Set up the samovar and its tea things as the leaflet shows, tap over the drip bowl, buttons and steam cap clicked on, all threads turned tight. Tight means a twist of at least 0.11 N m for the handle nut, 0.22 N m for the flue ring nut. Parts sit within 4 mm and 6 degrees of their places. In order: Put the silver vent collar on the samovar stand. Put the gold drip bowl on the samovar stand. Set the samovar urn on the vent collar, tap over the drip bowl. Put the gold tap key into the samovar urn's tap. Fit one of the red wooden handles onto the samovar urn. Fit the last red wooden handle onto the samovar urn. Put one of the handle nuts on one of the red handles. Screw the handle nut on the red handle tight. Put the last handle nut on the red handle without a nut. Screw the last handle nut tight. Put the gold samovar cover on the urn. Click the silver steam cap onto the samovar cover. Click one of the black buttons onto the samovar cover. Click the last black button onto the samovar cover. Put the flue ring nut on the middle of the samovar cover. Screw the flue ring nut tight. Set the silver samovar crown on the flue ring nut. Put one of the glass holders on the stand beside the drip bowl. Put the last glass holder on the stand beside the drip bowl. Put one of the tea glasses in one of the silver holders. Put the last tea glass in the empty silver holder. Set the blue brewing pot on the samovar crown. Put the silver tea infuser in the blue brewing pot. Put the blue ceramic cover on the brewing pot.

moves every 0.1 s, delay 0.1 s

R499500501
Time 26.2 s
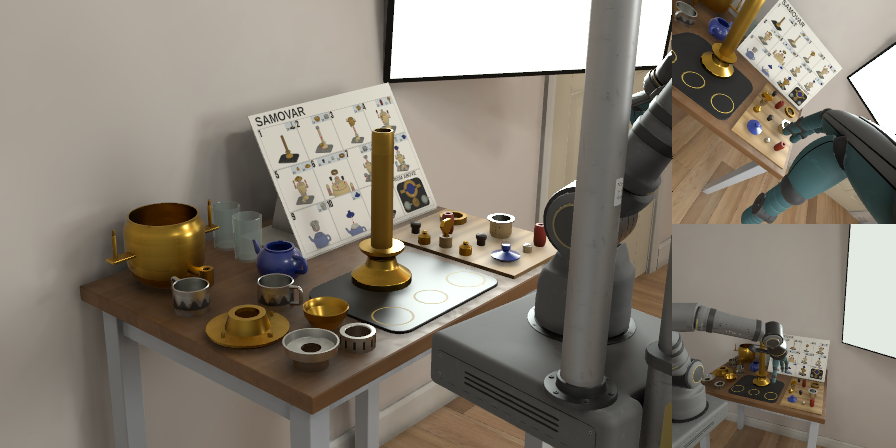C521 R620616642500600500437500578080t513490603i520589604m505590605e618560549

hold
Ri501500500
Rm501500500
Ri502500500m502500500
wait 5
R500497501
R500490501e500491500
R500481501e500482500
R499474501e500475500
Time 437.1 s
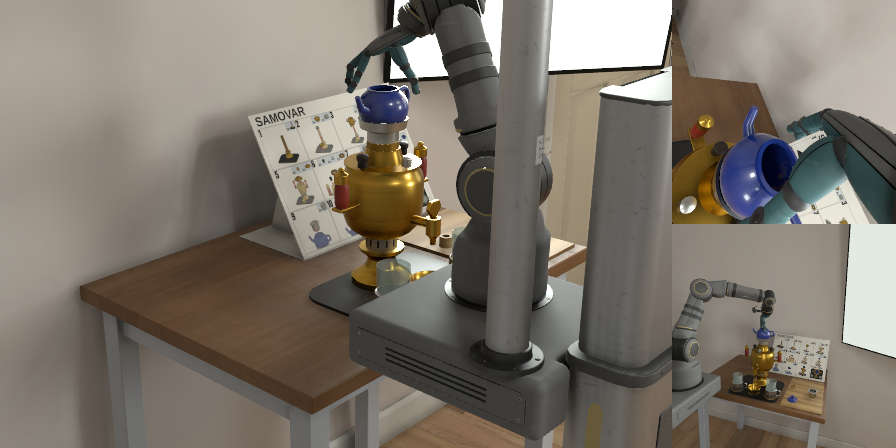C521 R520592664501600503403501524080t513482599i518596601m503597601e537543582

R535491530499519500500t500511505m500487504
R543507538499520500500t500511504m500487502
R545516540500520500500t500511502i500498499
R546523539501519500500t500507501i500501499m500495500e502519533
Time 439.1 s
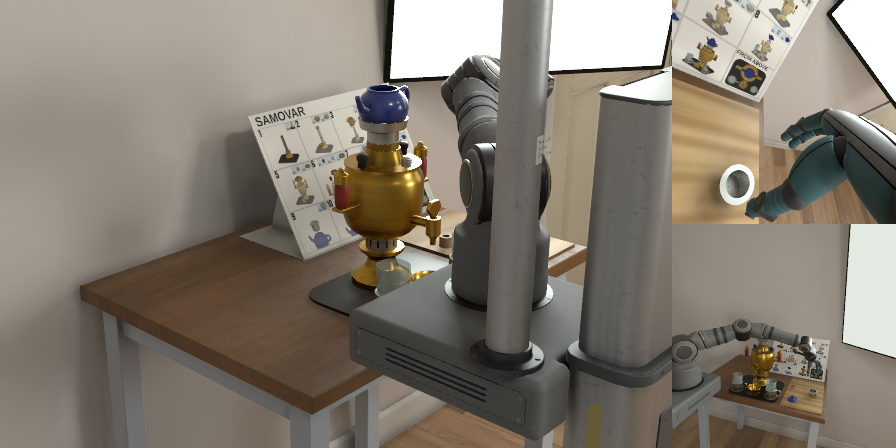C521 R582648717500600499482501598070t513497604i517581606m503581605e554587624

R502551503501515499500
R500533501
hold
R499503500500501500500
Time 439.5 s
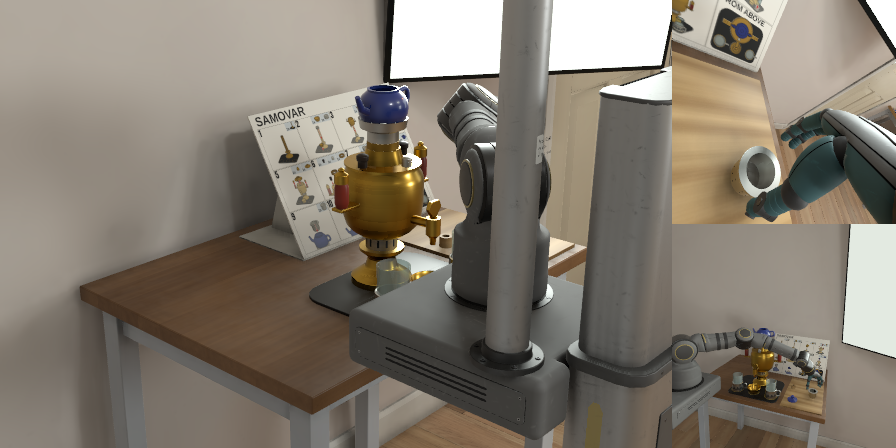C521 R584667719500600500501500600070t513497604i517581606m503581605e553597625

hold
hold
hold
R499504500
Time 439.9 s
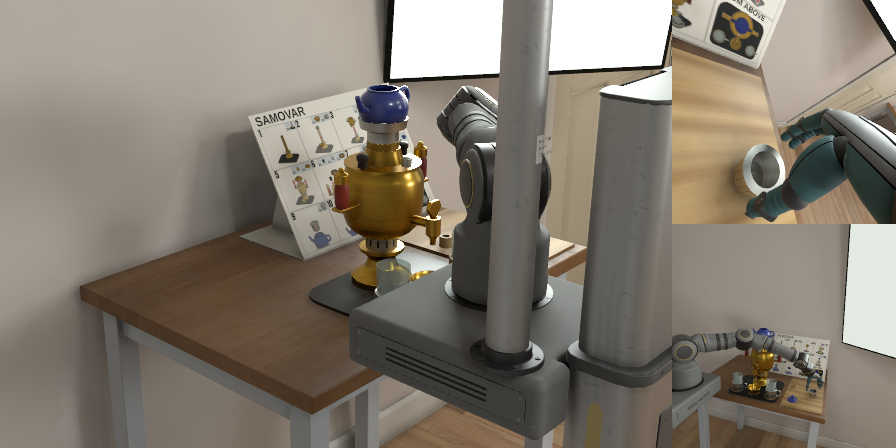C521 R584668719500600500502500600071t513497604i517581606m503581605e553598626

R498509500
R498512500
R499510500
R500506500
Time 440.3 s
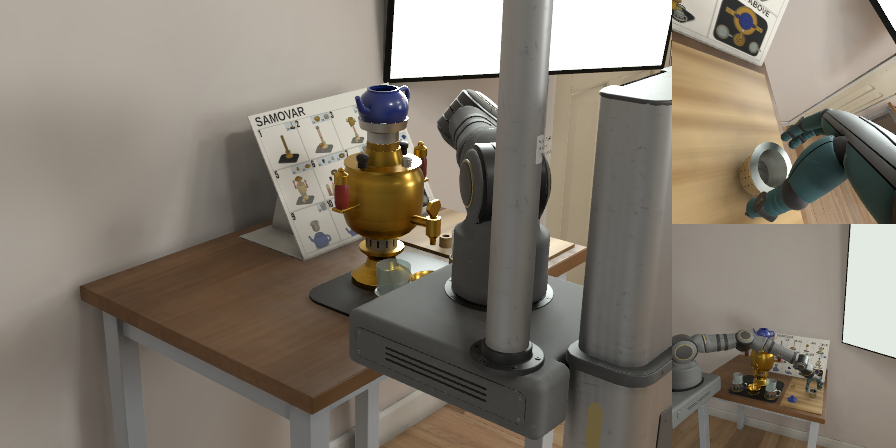C521 R583671719500600500501500600071t513497604i517581606m503581605e553599626

hold
hold
Rt500504500i500498500m500497500
Rt500510500i500493500m500491500
Rt500513500i500489500m500488500
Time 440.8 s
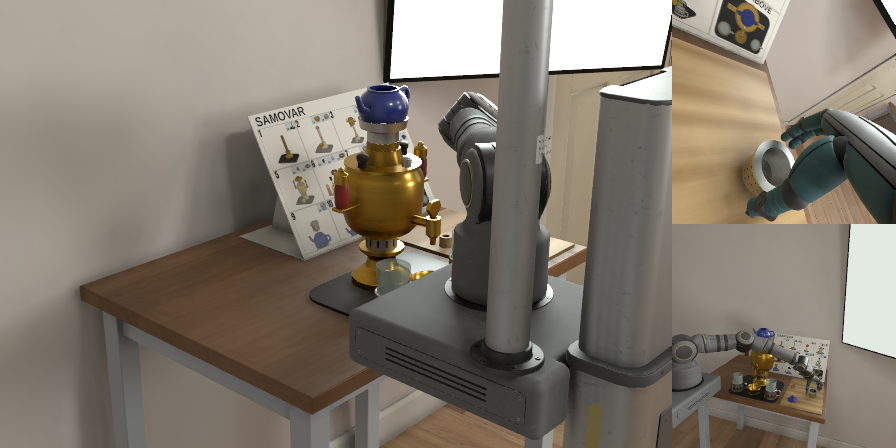C521 R583672719500600500501500600067t513499604i517580606m503579605e554600626

Rt500513500i500489500m500488500
Rt500511500i500489500m500489500
Rt500502500i500501500m501500500
Rt500507500i500500499m500500499
Rt500510499i500499499m500500499
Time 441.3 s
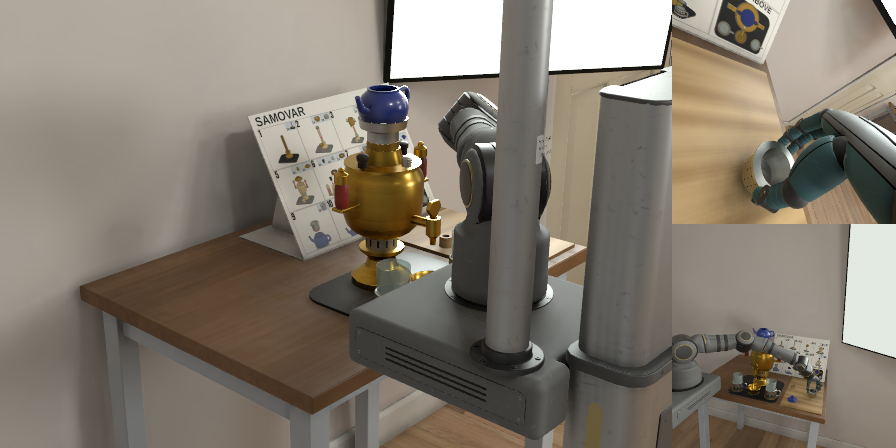C521 R583672719500600500501500600051t513507604i518571606m503570606e554600626

Ri500497500m500498500
Ri500494500m500495499
Rm500494499
Rt500507500
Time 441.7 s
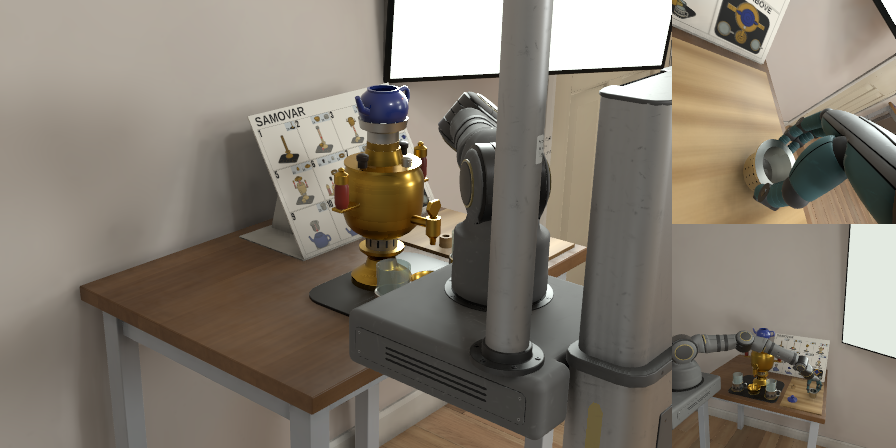C521 R583672719500600500501500600049t513510604i518572605m503572605e554600626

Rt500508500
hold
R499497500500499500500
R499483500500496500500
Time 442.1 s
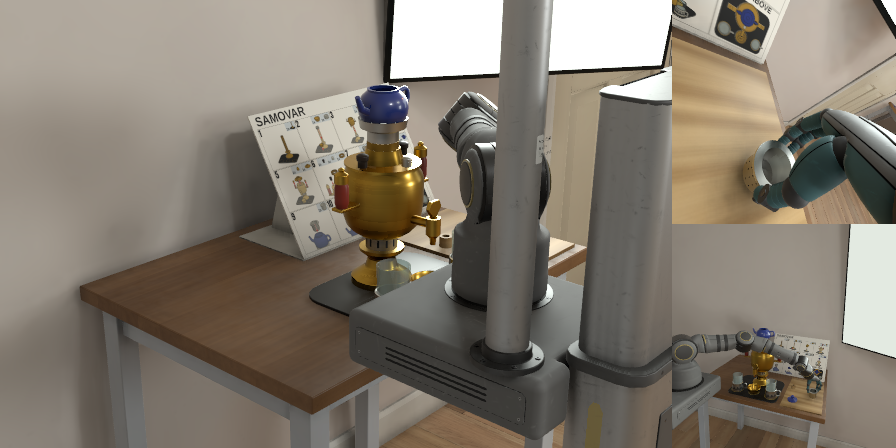C521 R583672719500600500501500600049t513509605i518571605m503571605e554600626

R500466499500493500500
R500449496500488500500
R499441491500484500500e500467496
R498437487500481500500
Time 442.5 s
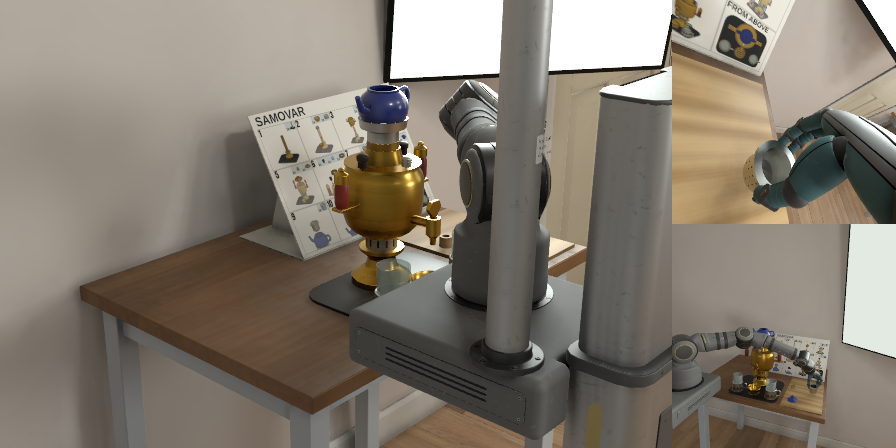C521 R583659718500600500491500600049t513509605i518571605m503571605e554591625

R496437483500481500500
R493438478499481500500
R490440474499481500500
R486442471499481500500
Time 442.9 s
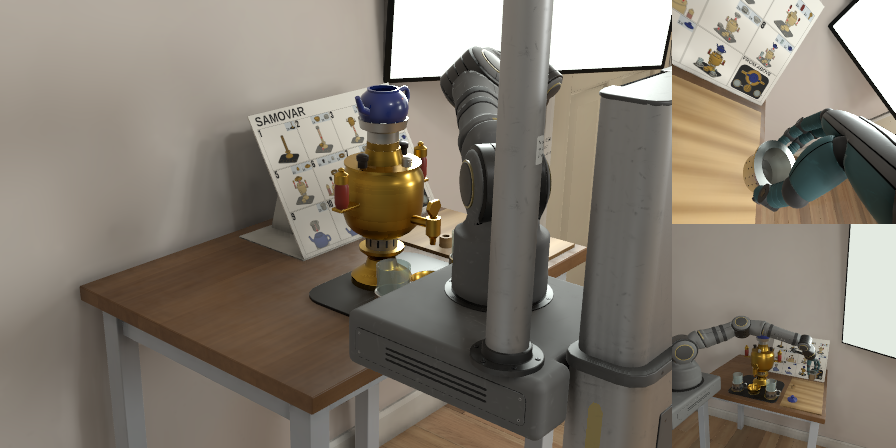C521 R582637712501600500467500594049t513509605i518571605m503571605e553577620

R483444469499481500500e492466482
R480446467499481501500e490468480
R476449465499480501500e489470479
R473451464499480500500
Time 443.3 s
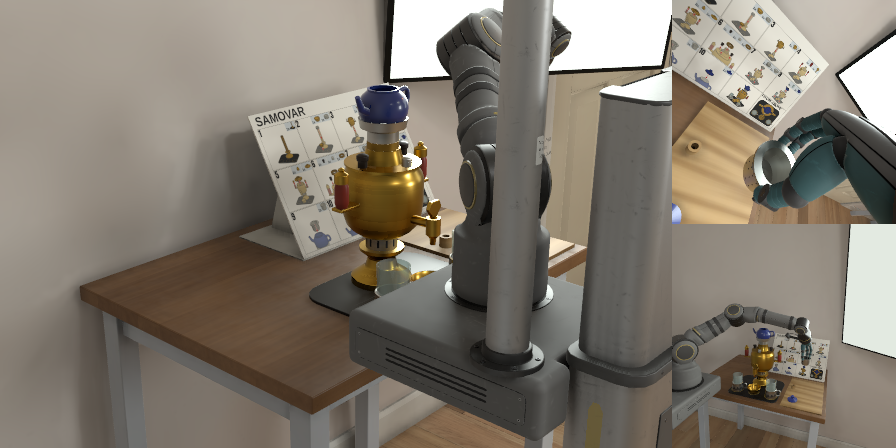C521 R577619702501600501448500586049t513509605i518571605m503571605e550567615

R469453464499481500500
R466456464499481500500
R464458464499481500500
R461460465499481500500
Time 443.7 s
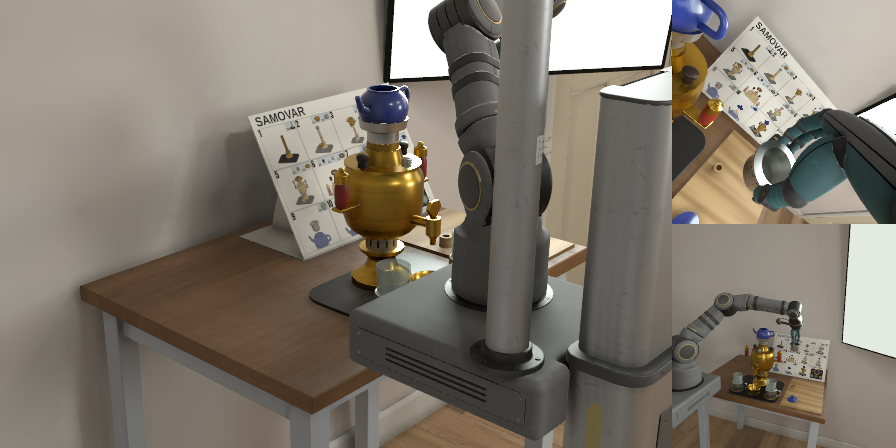C521 R567602688501600501429500571049t513509605i518571605m503571605e546556605

R458462466499480500500e491481472
R454465467499480500500t500509499i499496500m501496500e491484473
R451468468498480500500
R448472471499480500500
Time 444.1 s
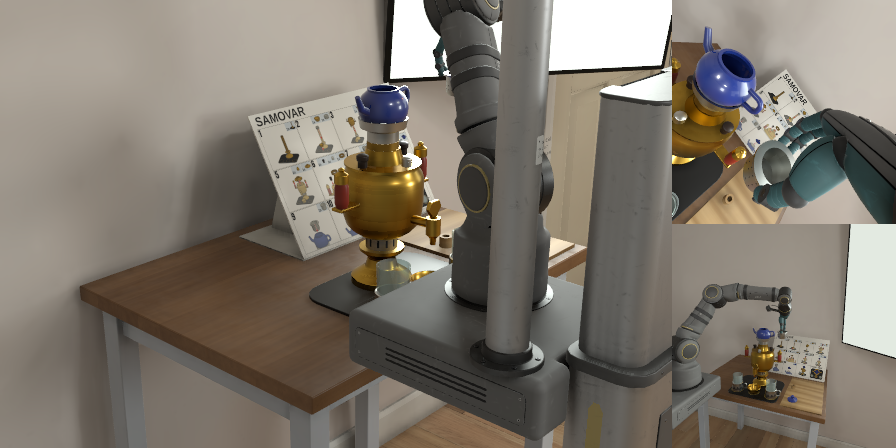C521 R552588676501600501414500551049t513509605i518571605m503571605e543548594

R445476474499479500500
R444484479499478500500
R446492485499478500500
R457504493499480500500
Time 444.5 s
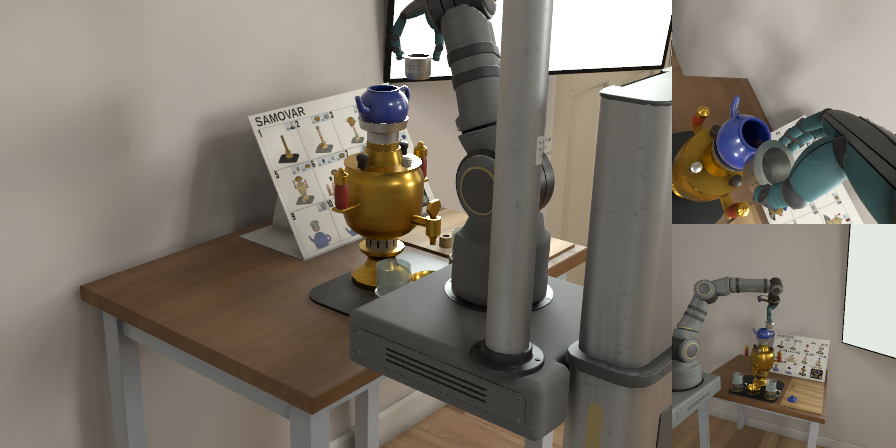C521 R533579666501600500404501527049t513509604i517571605m503571605e541544586

R471512498499483501500
R486512501499490501500
R495506501500495501500
hold
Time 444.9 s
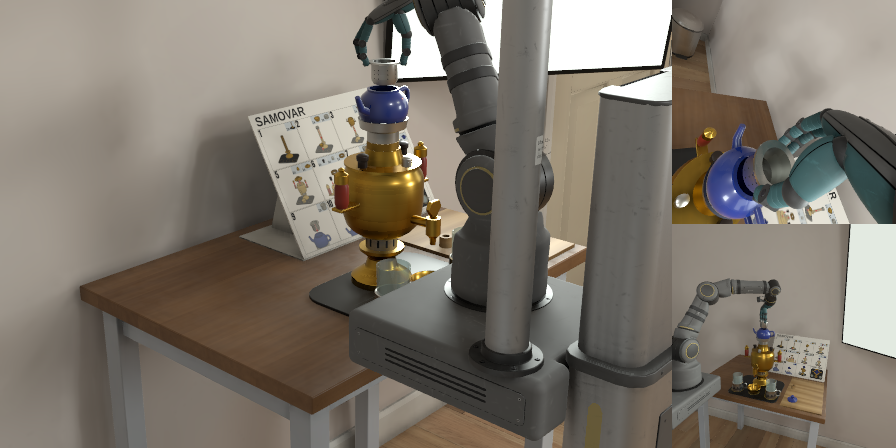C521 R520581664501600500400501505049t513509604i517571605m503571605e538546589

R500500500
hold
hold
R500500500501500500500
R501502500502500500500
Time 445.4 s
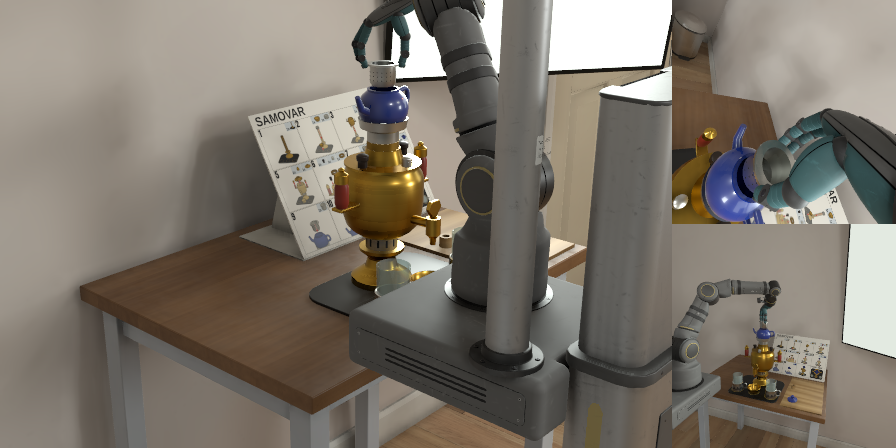C521 R520582664501600500400501504049t513509604i517571605m503571605e538546589

R501505500
R500510500
R500517501e495500498
R500523500e494501498
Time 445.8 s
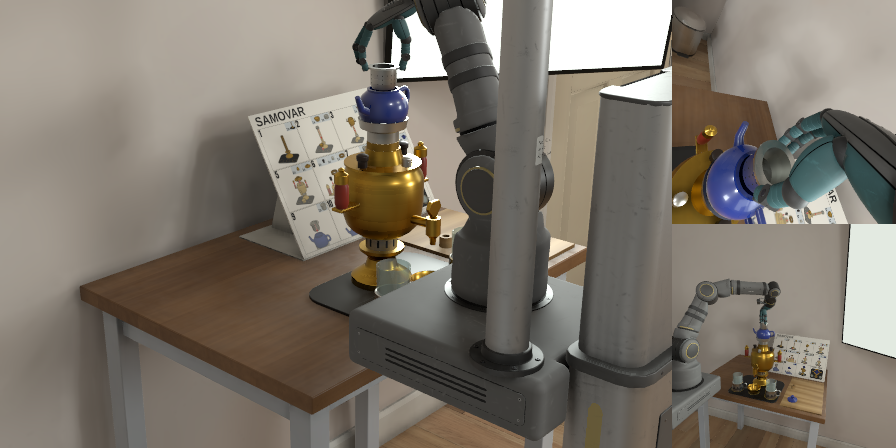C521 R520584664500600502400500504049t513509604i517571605m503571605e538546588

R500522500
R500516500
R500508501
R500503501
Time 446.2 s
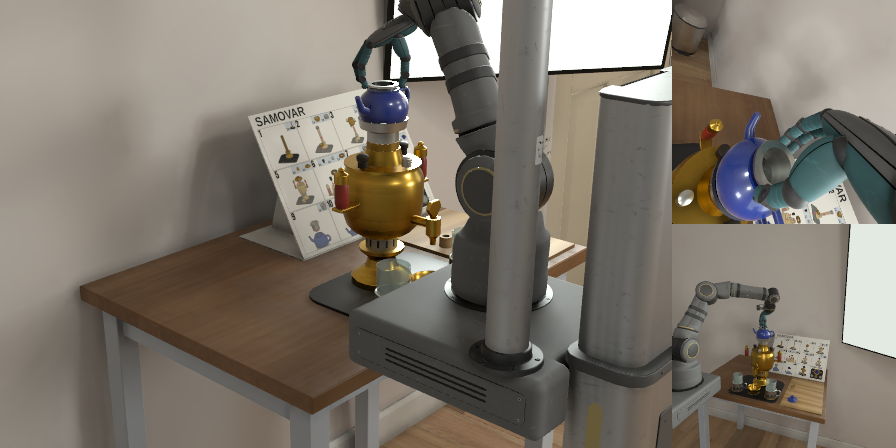C521 R520591664500600502400500504049t513509604i517571605m503571605e537546587

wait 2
Rt500504500i500498500m500498500
Rt500499500i500499500m500499500
Ri500501500m500501500
Rt500498500i500502500m500502500
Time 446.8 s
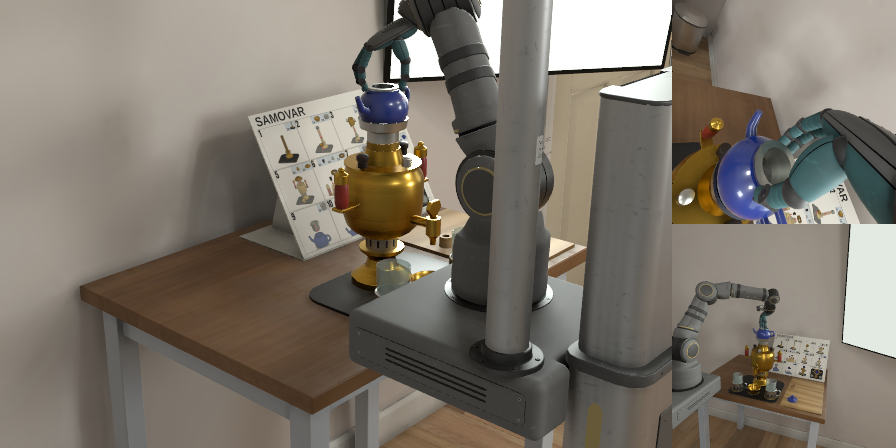C521 R520592664500600502400500504051t513508604i517571605m503571605e537546587

Rt500498500i500503500m500503500
Rt500497500i500503500m500503500
R500500500t500492500i500507500m500508500
Rm500506500
Ri500504500
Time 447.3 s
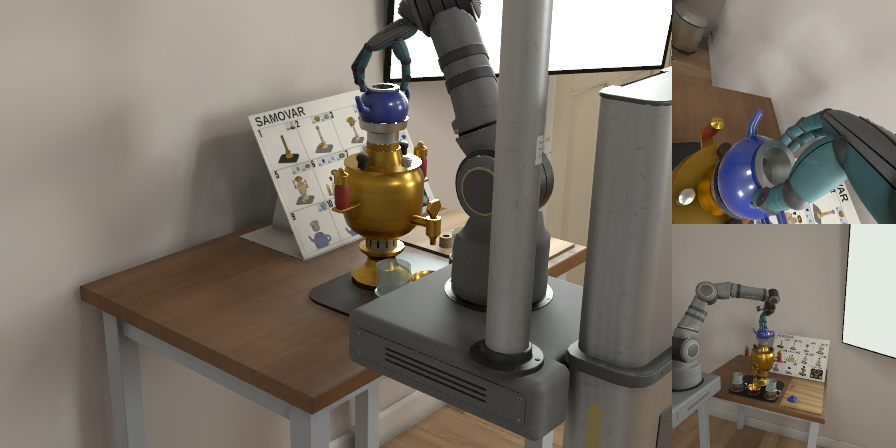C521 R520592664501600502400500504062t513502604i517577605m503577605e537546587

hold
R500492501500501500500
R501479501500503500500
R509468504500507500500t500507500i500495500m500494500
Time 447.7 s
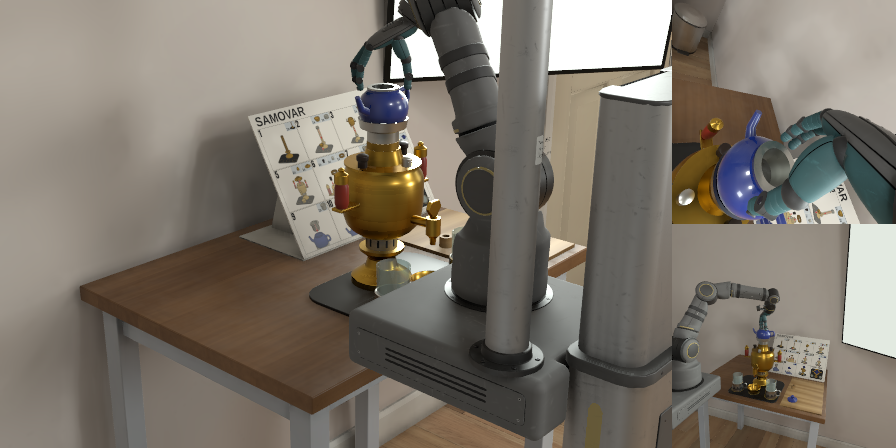C521 R520590664501600502400501505068t513499604i517580605m503580605e537546587

R524466509500511500500t500512500i500489500m500489500
R539477514500514500500t500513500i500488500m500488500
R549496518500514500500t500512500i500488500m500488500
R553514520500513500500t500503500i500499500m500499500
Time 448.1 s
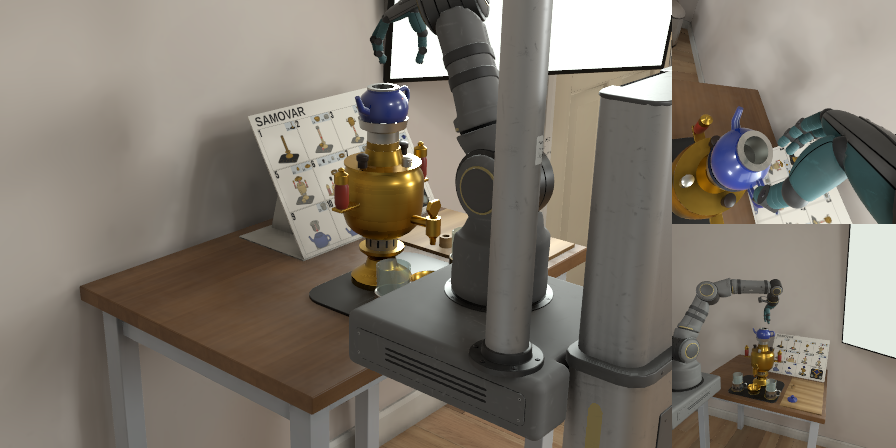C521 R532580668501600502402501521044t513511604i517567605m503568605e541546590

R553527520500512500500t500507500i500496500m500498500e507510520
R550534519500512500500t500502500m500498500
R547538517500512500500t500501500m500498500
R544542516500512500500t500505499i500494499m500495499
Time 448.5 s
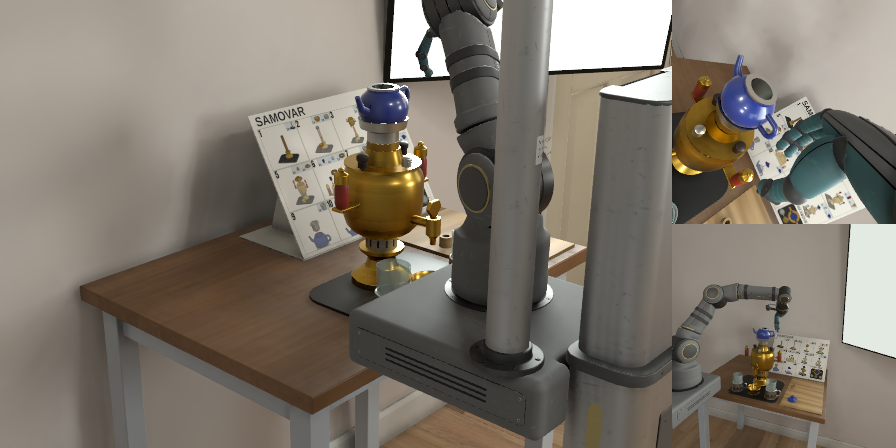C521 R551592675501600501407500536036t513515604i517564605m503565605e544550597

R542545515500512500500t500501500i500499500m500499500
R538548514500511500500t500505500i500497500m500498500
R535550513500511500500t500498500i500502500m500500501e507518521
R532552512500511499500t500498500e506520521
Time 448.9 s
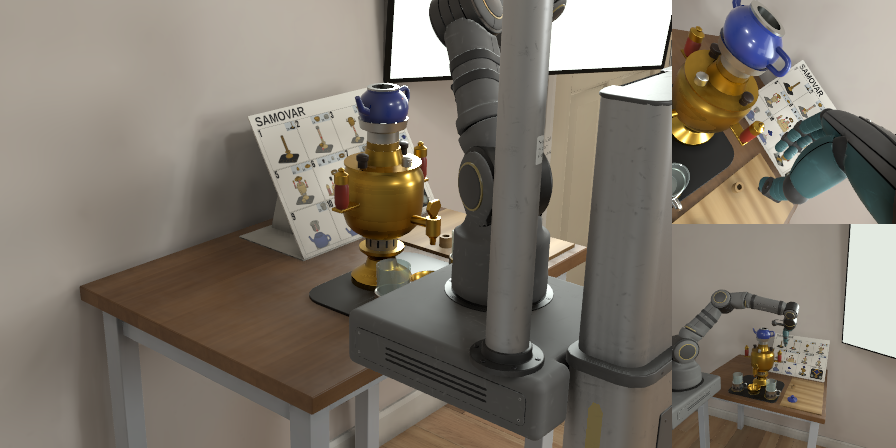C521 R564607680500600501412500547031t513518604i517561605m503563605e546554603

R529555510500511499500e506521520
R525557509500511499500e507521519
R522558508500511500500e506522518
R518559507500511500500
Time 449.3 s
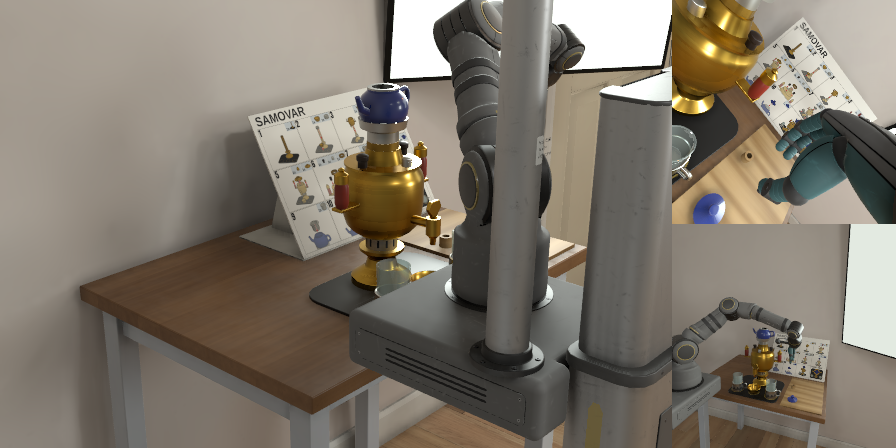C521 R576630684500600500420500561034t513516604i517563605m503563606e550564613

R514560505500511500500
R511562503500511500500
R507562502501511500500
R505560502501510499500e502526513
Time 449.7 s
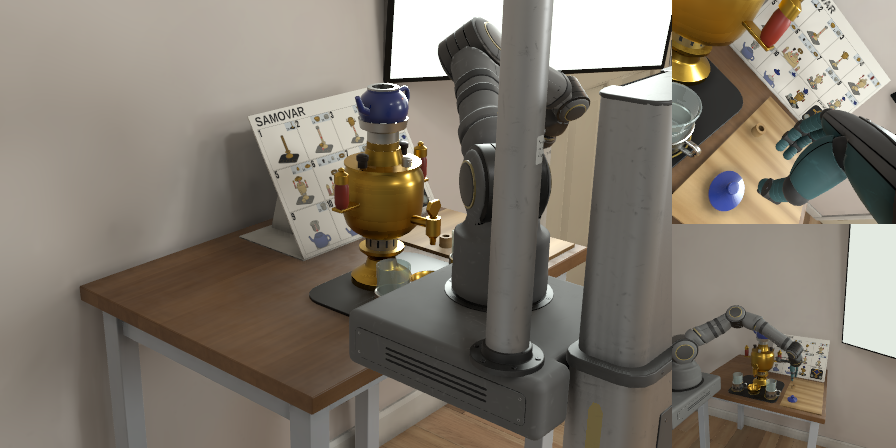C521 R580650686500600499428500570034t513516604i517563605m503563606e552570617

R502555501500509499500e500527512
R501542500500507499500
R500523500
R500508500501502500500
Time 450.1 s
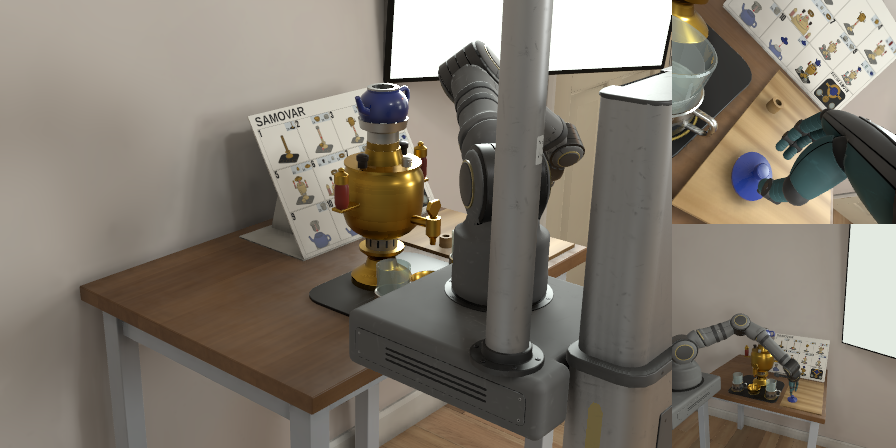C521 R581670686500600499437501577034t513516604i517563605m503563606e553580622

hold
hold
hold
R499505501
R499511501
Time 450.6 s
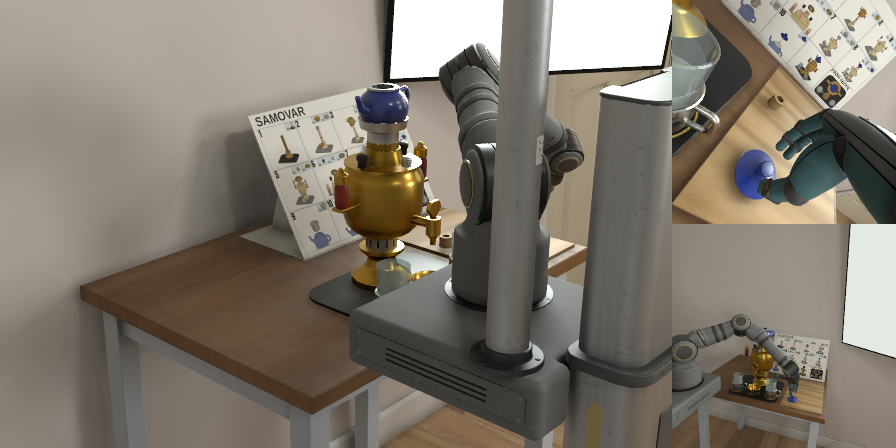C521 R581670686500600500437500578034t513516604i517563605m503563606e553581622

R499514501
R499512500
R499507500
hold
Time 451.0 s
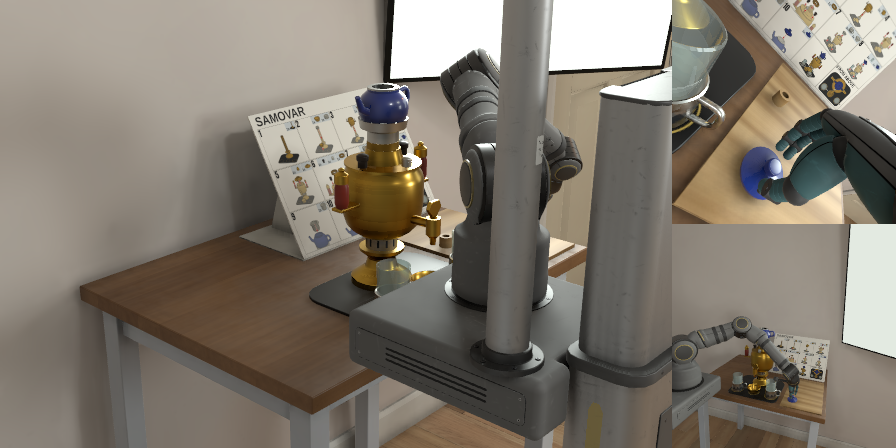C521 R581674686500600500437500578034t513516604i517563605m503563606e553583623

R500501500
Rt500502500i500498500m500496499
Rt500505500i500496500m500494499
hold
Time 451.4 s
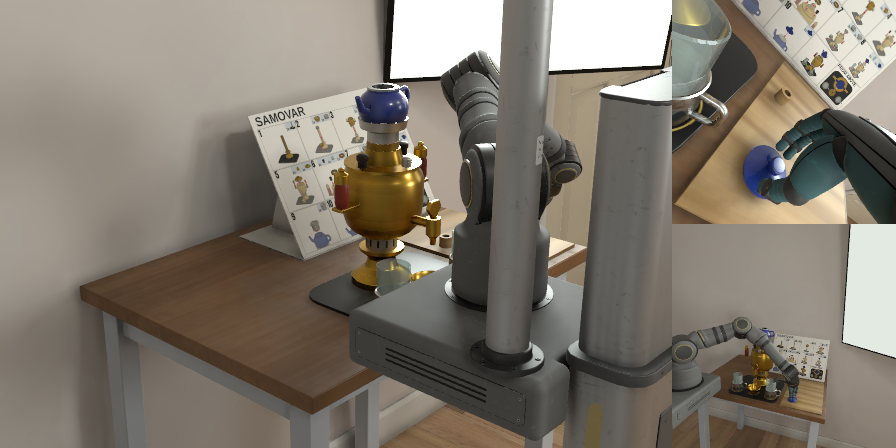C521 R581675686500600500437500578034t513516604i517563605m503562606e554584623

Rt500504500i500496500m500495500
Rt500503500i500496500m500496500
Rt500503500i500496500m500496500
Rt500504500i500496500m500495500
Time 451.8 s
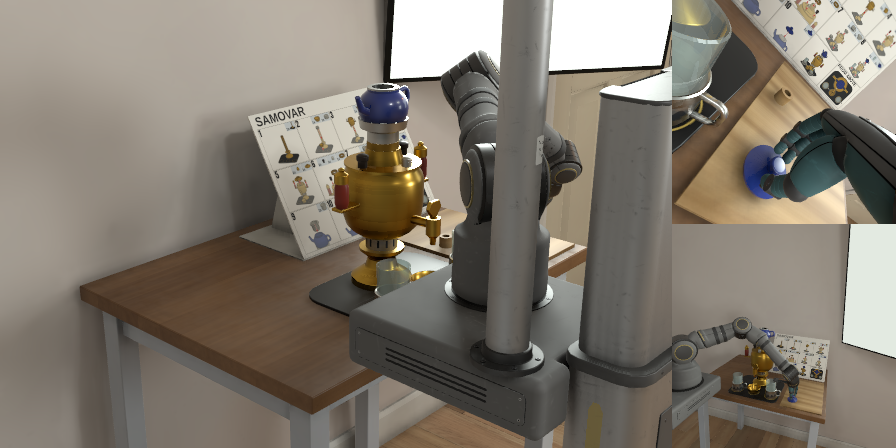C521 R581675686500600500437500578023t513521604i517558605m503556605e554584623

Rt500504500i500496500m500496500
Rt500504500i500496500m500496500
Rt500504500i500496500m500495500
Rt500504500i500496500m500496500
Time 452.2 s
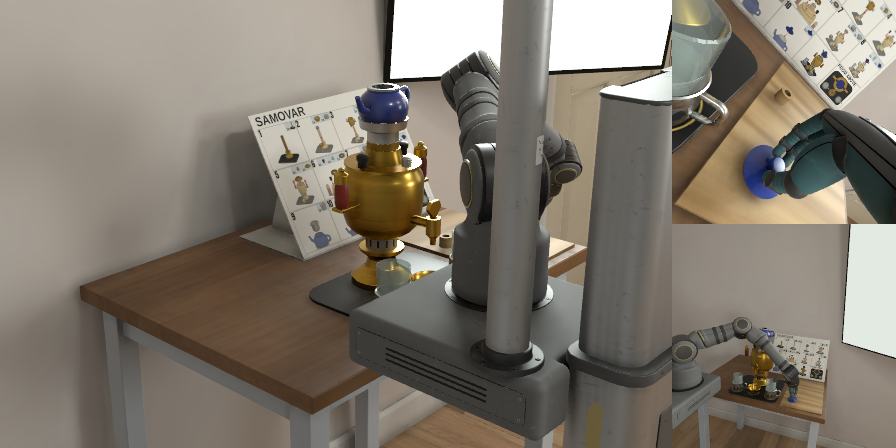C521 R581675686500600500437500578014t513525604i517553605m503551605e554584623

Rt500499500i500496500m501500500
Rt500501500i500499500m500499500
Rt500505498i500498499m500498499
Rt501511497i500497498m500496498
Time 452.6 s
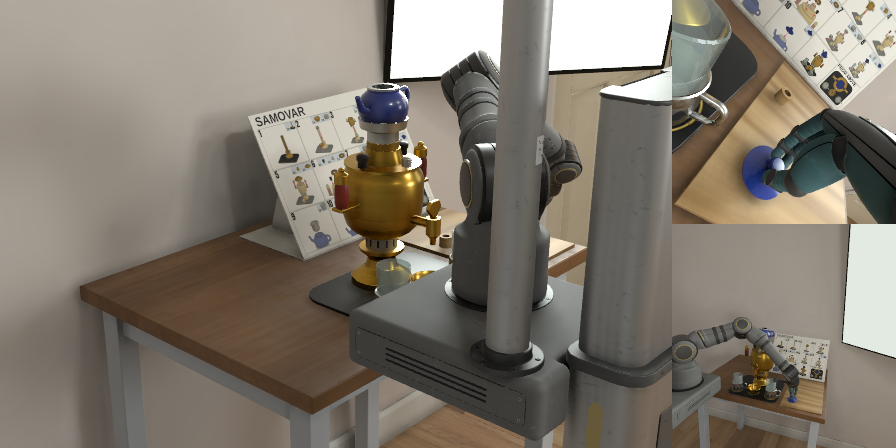C521 R581675686500600500437500578012t513525605i517550605m504550606e554584623

Rt500509498i500497499
Rm500497499
Ri500496499
Rt500506498
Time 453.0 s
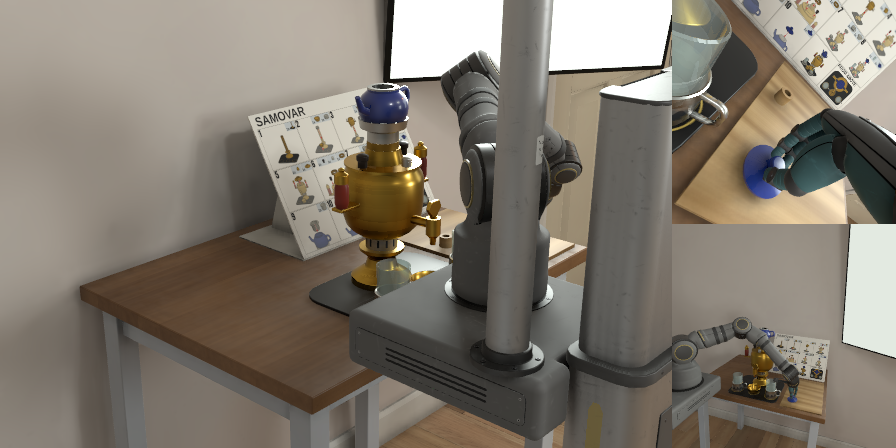C521 R581675686500600500437500578010t513528604i518551605m503549605e554584623

hold
hold
R499483500500498500500
R499464500500495500500
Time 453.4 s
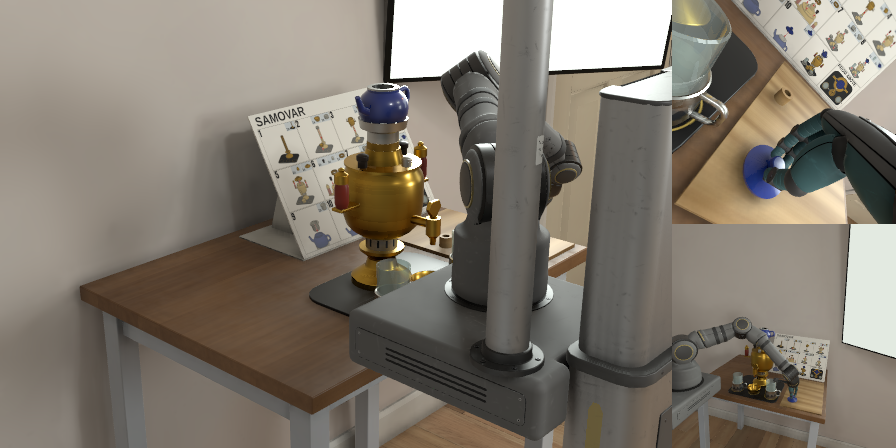C521 R581675686500600500437500578010t513527604i518550605m503549605e554584623

R498446499500492500500
R497439498500491500500e494472488
R494435498500490500500t500508498i499495498m501496498e493473487
R492434498499490500500t500509497
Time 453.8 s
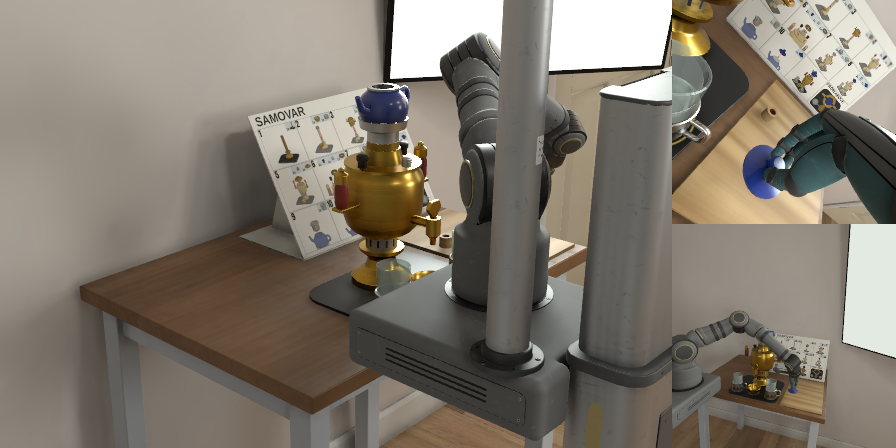C521 R580656686500600501430500571010t513527604i518550605m503549606e551573618

R489435497499489500500t500510497i500494498m500495498
R486435495499489501500
R481436494500489501500
R479437493500489501500e493479483
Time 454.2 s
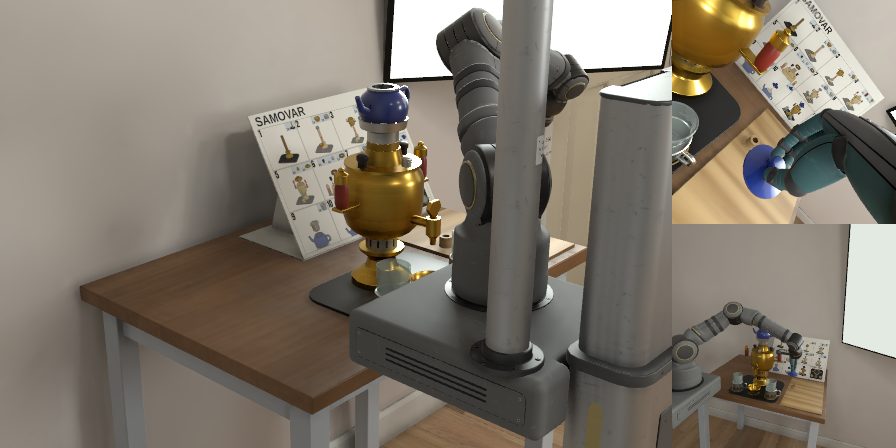C521 R577635685500600500422500562009t513528604i518550605m503548605e550565614

R475439491500489500500
R472441490500489500500
R468443489500489500500
R465445488499489501500
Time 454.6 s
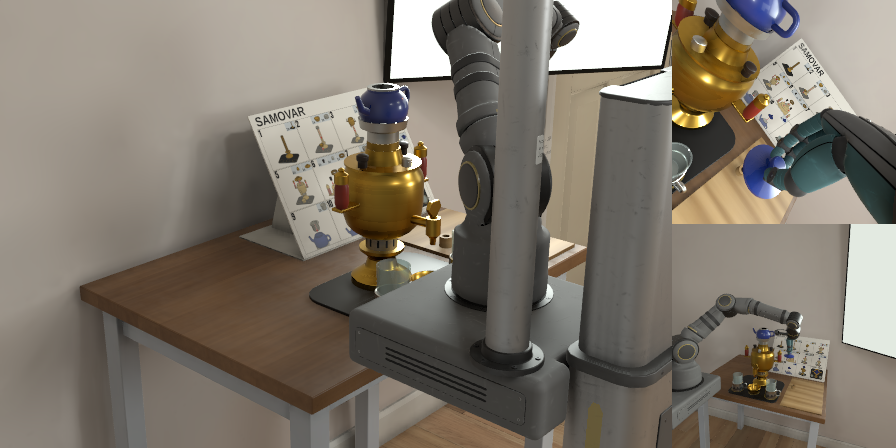C521 R567609681500600501413500549009t513528604i518550605m503548605e547555605

R462448487499489501500
R459450486500489501500e492488483
R456453485500489500500
R453456484500488500500t501508498i499496499m501496498
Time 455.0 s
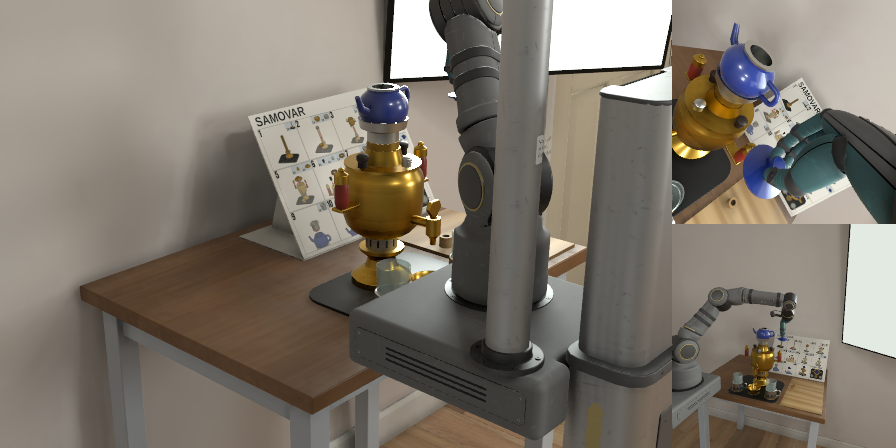C521 R553590676499600501407499537009t513528604i518550605m503548605e544550598

R450461483500488501500t501510497i499495498
R448467482500488501500t501508498i499496499
R445478481499487501500t500507498
R446492481499486500500t500506498i500497499m500497498
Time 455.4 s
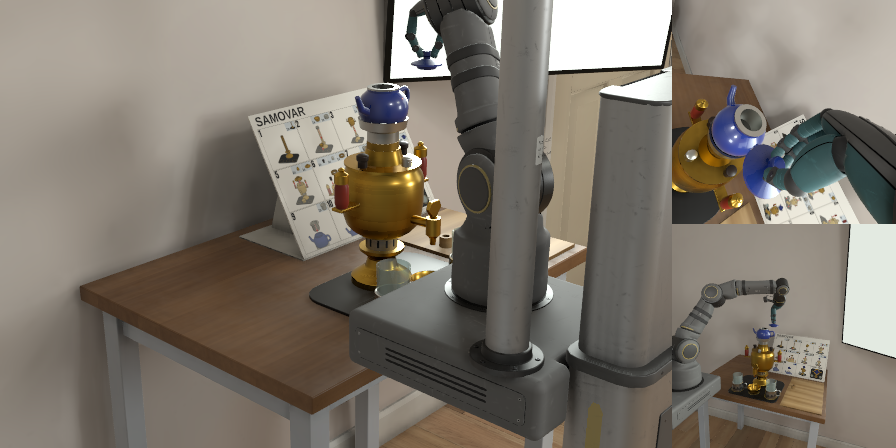C521 R534576669499600501402499522009t514528604i518550605m504548605e542547592

R458513486500486501500m500497499e487498490
R474527491500488501500
R489525496500492501500
hold
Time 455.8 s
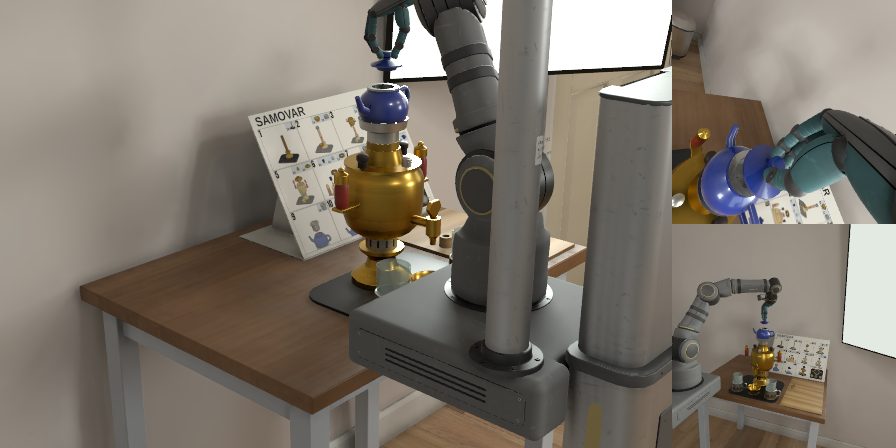C521 R520581664499600500400499506009t514527604i518550605m503549605e538546589

R500503500500499500500
hold
hold
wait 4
R501502501502500501500
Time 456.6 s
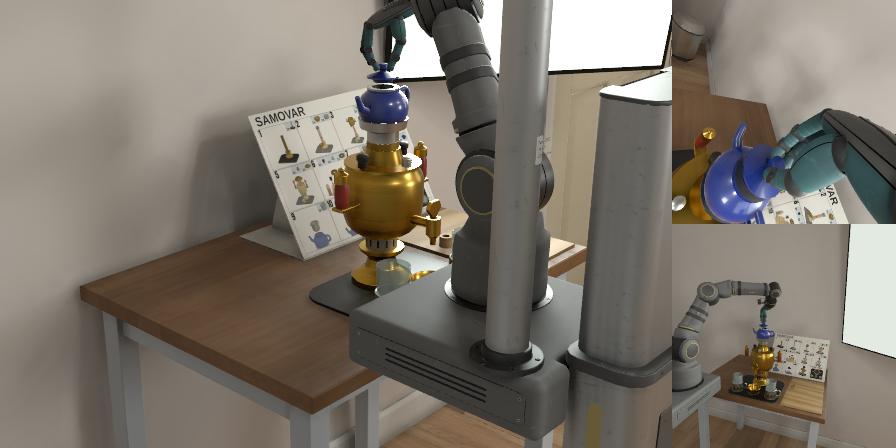C521 R520583664499600500400499504009t514527604i518550605m503549605e538546589

R501505501504500501500
R501509500
R500512500
R500509500
